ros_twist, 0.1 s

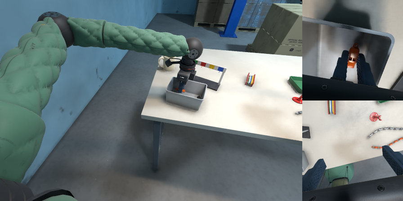R 797 -434 358, 0 0 -100, 0 -100 0, 110. L 709 20 46, 1 5 -100, 98 -18 0, 18. Camera 142 20 493, 69 19 -70, 27 -96 0

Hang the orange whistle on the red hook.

right_twist: {linear: {x: 0.001, y: -0.003, z: -0.002}, angular: {x: 0.00, y: 0.00, z: 0.00}}
right_gripper: {position: 0.110}
left_twist: {linear: {x: 0.010, y: -0.001, z: 0.106}, angular: {x: 0.30, y: -0.12, z: -0.61}}
left_gripper: {position: 0.000}
